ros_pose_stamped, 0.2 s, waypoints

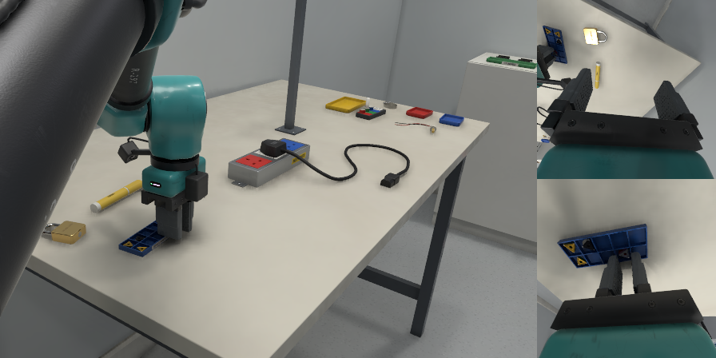R 709 23 20, 1 0 -100, 100 -7 1, 18. L 631 260 214, 0 0 -100, 0 100 0, 94. Camera 90 -322 403, 88 28 -39, 34 -94 8
right_pose: {position: {x: 0.7092, y: 0.0225, z: 0.0201}, orientation: {x: 0.733, y: 0.681, z: 0.001, w: 0.003}}
right_gripper: {position: 0.0179}
left_pose: {position: {x: 0.6306, y: 0.2602, z: 0.2140}, orientation: {x: 0.000, y: 1.000, z: 0.000, w: 0.001}}
left_gripper: {position: 0.0940}

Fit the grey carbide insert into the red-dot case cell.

right_pose: {position: {x: 0.7084, y: 0.0218, z: 0.0311}, orientation: {x: 0.735, y: 0.678, z: -0.003, w: 0.001}}
right_gripper: {position: 0.0399}
left_pose: {position: {x: 0.6307, y: 0.2600, z: 0.2140}, orientation: {x: -0.001, y: 1.000, z: 0.000, w: 0.001}}
